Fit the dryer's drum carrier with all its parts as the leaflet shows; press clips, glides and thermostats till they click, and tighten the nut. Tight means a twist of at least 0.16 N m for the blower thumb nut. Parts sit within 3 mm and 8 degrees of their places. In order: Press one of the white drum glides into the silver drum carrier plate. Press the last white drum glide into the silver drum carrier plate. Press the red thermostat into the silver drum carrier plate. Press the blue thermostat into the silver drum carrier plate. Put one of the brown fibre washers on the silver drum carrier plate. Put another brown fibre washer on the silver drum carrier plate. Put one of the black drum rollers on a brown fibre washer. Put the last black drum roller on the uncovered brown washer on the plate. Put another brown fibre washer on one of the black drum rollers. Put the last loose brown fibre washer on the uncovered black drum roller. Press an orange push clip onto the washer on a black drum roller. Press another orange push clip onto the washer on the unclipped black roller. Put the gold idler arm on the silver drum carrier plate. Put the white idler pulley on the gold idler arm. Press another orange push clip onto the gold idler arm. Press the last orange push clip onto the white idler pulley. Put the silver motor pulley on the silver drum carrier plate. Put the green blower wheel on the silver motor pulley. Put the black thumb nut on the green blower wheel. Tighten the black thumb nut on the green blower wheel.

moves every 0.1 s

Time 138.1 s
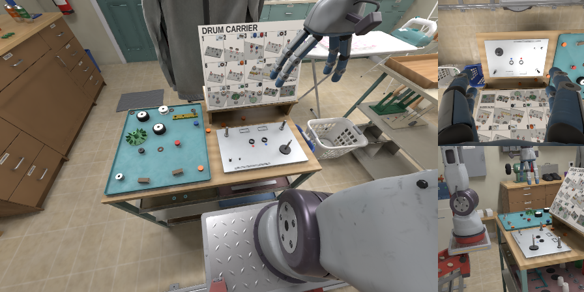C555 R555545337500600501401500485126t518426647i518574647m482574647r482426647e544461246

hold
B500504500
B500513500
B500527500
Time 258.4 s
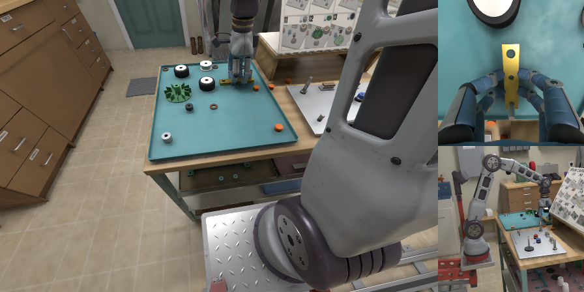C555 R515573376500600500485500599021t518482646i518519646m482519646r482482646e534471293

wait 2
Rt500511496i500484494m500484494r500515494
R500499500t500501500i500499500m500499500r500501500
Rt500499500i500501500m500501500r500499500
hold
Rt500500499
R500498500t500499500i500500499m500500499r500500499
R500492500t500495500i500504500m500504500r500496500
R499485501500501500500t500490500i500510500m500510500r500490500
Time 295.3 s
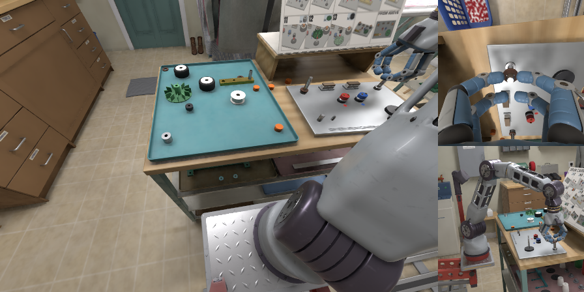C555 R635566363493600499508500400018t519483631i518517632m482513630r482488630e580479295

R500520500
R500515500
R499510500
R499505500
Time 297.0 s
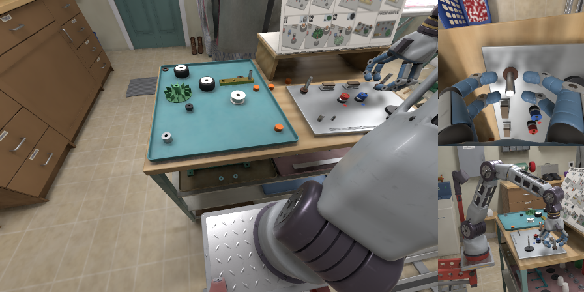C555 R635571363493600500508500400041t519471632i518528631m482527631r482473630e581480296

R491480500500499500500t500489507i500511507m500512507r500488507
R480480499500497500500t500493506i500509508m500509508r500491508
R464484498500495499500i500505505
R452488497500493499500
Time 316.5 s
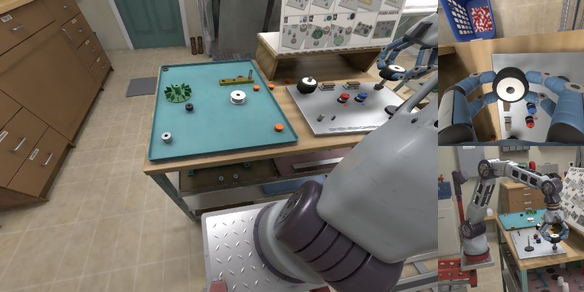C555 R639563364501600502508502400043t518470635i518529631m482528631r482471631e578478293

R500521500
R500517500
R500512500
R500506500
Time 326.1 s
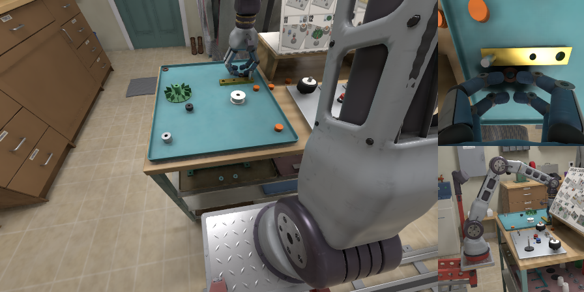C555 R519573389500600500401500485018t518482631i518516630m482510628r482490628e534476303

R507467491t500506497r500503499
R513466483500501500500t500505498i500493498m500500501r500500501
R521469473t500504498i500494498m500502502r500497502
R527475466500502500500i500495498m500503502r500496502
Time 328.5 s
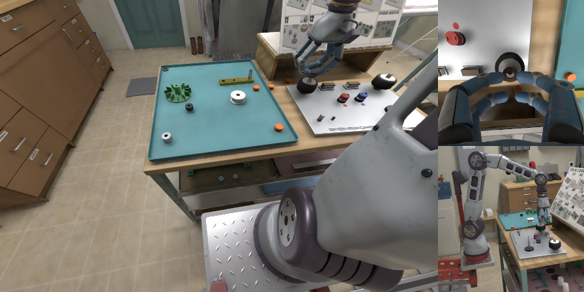C555 R571561363500600501400500492018t518482631i518516631m482514631r482487630e549466277

R500508499
R500508500
R500508500
R500507500
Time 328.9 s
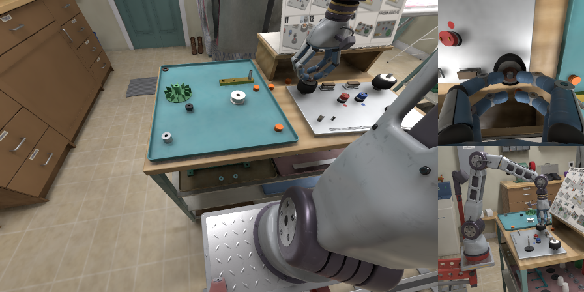C555 R571564363500600501400500492018t518482631i518516631m482514631r482487630e549466278

hold
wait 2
Rt500501500i500499500
R500499500t500501500i500499500
Rt500499500i500501500m500501500
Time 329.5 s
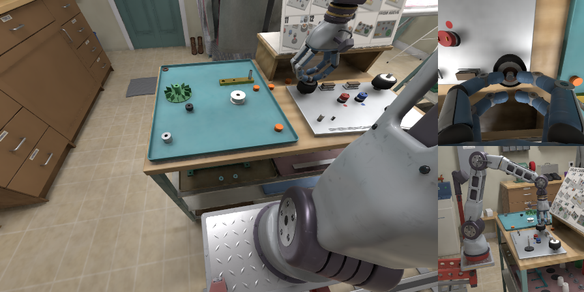C555 R571565363500600501400500492018t518482631i518516631m482514631r482487630e549466278

Rr500499500
Rt500498500i500502500m500502500r500498500
Rt500496500i500505500m500506500r500493500
Rt500493500i500507500m500509500r500490500
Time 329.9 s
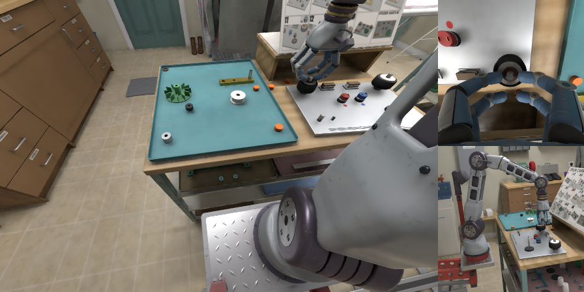C555 R571565363500600501400500492025t518479631i518520631m482518631r482483630e549466278

R500499500t500491499i500510499m500511500r500488500
R500493500t500490499i500511499m500512500r500487500
R499485500t500490504i500511503m500512503r500488503
R495477500t500489509i500511509m500512508r500488508
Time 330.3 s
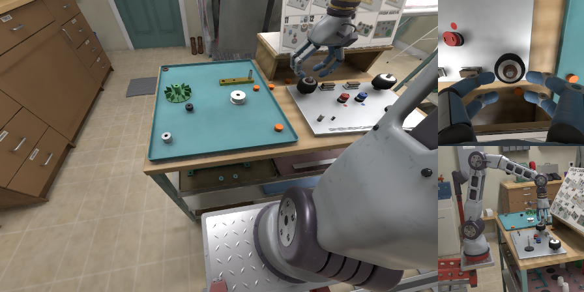C555 R570561363500600501400500492050t518467633i518532633m482532632r482469632e549466277

R487473501t500491512i500508511m500510511r500488512
R470480501t500493510i500508510m500509511r500490511
R453491501i500505507r500495507
R443500501499499500500t500498502
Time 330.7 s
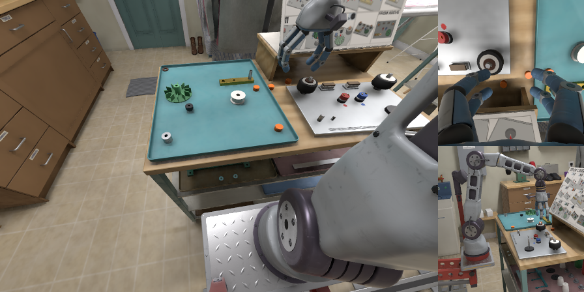C555 R557554363500600501400501492069t518458645i518543645m482543645r482457645e546465273

R441502501t500499501i500501501
R441504502500499500500t500500499
R441504502t500499500
R441504502500499501500
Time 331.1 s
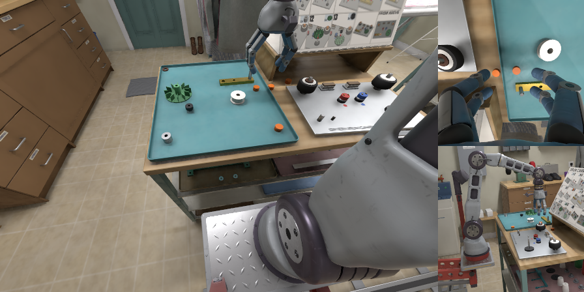C555 R532555364501600501400501490070t518457645i518543645m482543645r482457645e541465273

R441503502
R442503503500499501500
R442503506
R442503509500499501500
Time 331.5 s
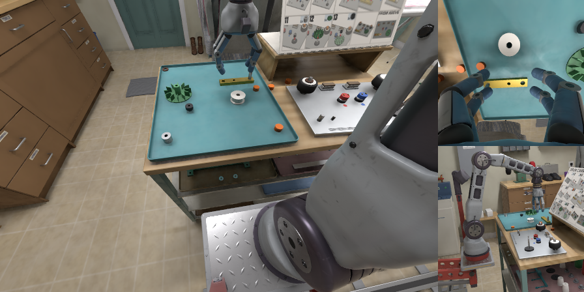C555 R509557365501600501401501489071t518457645i518543645m482543645r482457645e536467278

R442504512
R443504516500499501500
R444504519500499501500
R445504520
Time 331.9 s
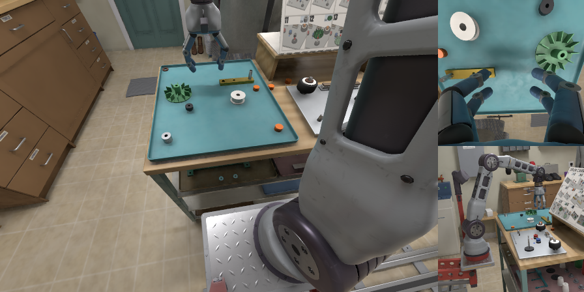C555 R485558372500600500401501488071t518457645i518543645m482543645r482457645e527471289

R445503520500499501500
R446503521
R445504522500499500500
R445504521500499500500
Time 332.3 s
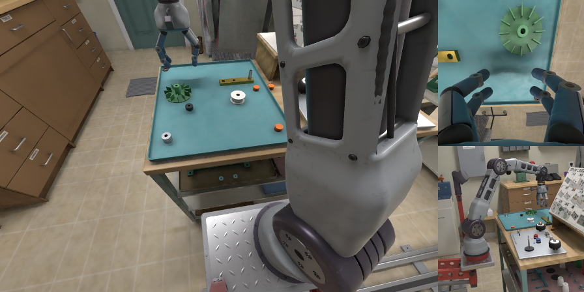C555 R463559381501600500401501487071t518457645i518543645m482543645r482457645e514479301

R445504521
R446503521500499501500
R447505521499499502500
R455508520496499505500
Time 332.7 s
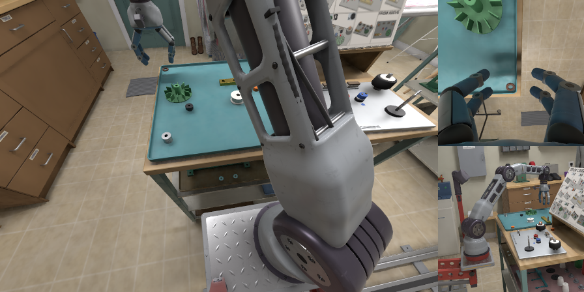C555 R441560389499600498401499486071t518457645i518543645m482543645r482457645e500493313

R464511520492500507500
R476510517491500507500
R485508511492500506500
R494504505
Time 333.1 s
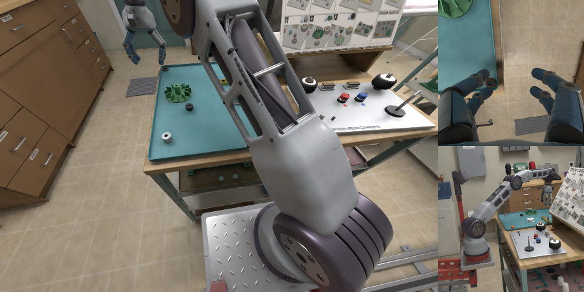C555 R432564394491599487402489486071t518457645i518543645m482543645r482457645e492510325

R499503502498501502500
hold
hold
R500499500
R501503501
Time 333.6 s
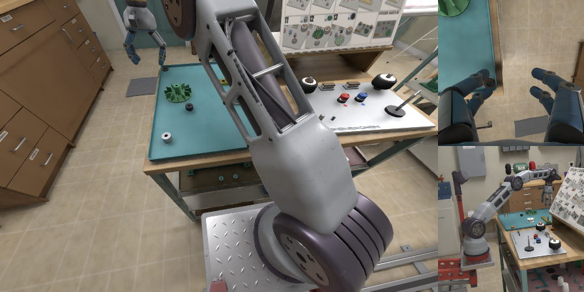C555 R432564394490599486402488487071t518457645i518543645m482543645r482457645e493511326

R502511501
R503515501
R502513500
R501510500
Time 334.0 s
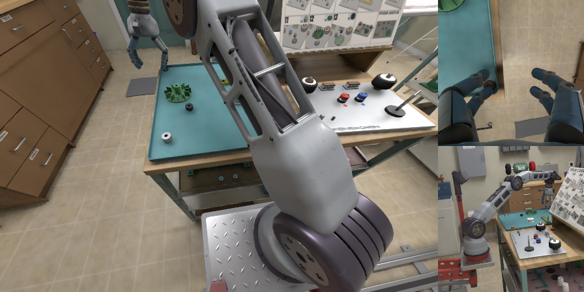C555 R433569395490599486402488487071t518457645i518543645m482543645r482457645e493510326

R500509500
R502507499
R505504497
R508501495
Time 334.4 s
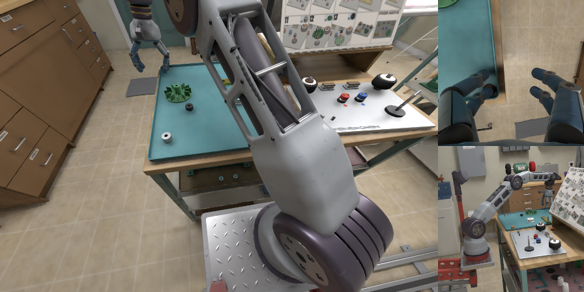C555 R433572394490599487402488487071t518457645i518543645m482543645r482458645e494509325

R511501492
R513500491r500498500
R514500490
R514500490
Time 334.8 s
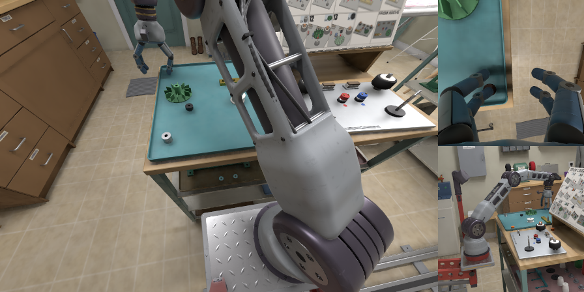C555 R438572391490599487402488487071t518457645i518543645m482543645r482458645e498502322

R514500490
R513500490r500498501
R513500491
R510500493
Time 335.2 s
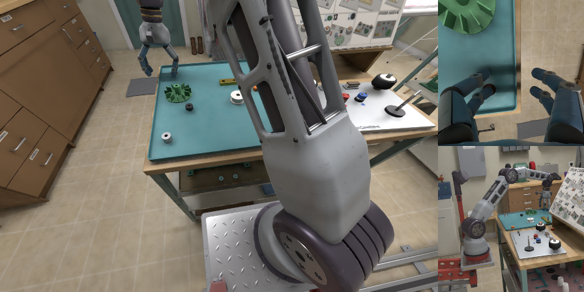C555 R444572387490599487402488487071t518457645i518543645m482543645r482457645e501496318

hold
R501498499
R500492500
R500487500r500499500
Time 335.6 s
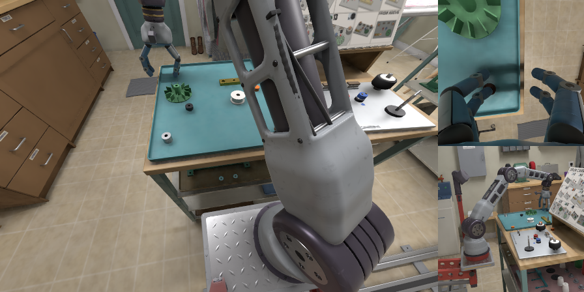C555 R445571386490599487402488487071t518457645i518543645m482543645r482456646e502494317

R500487500r500501499
R500492500
hold
hold
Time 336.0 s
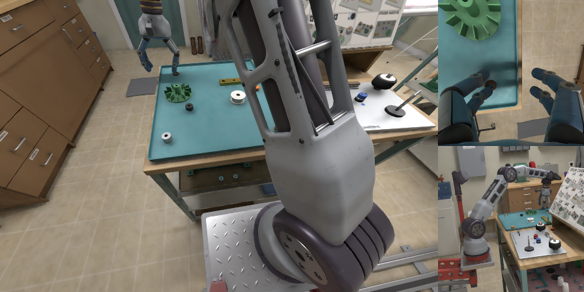C555 R445567386490599487402488487071t518457645i518543645m482543645r482457645e503494316

hold
R506498508503499498500t500504495i500496495m500497495r500503495
R513497516506499496500t500507491i500493491m500493491r500507491
R520497522509499494500t500510487i500491487m500491487r500509487
R521499523509500493500t500510490i500490490m500490490r500510490
